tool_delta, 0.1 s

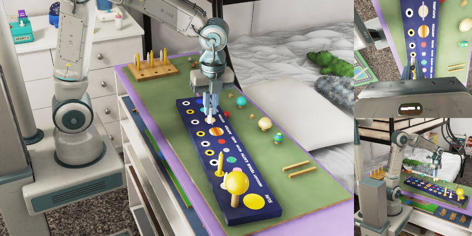R 89 578 907, -1 100 1, 97 1 23, 10. Base. Camera 754, -1 56 83, 100 1 0

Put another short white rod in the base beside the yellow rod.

R451500515500500500490 B500500500
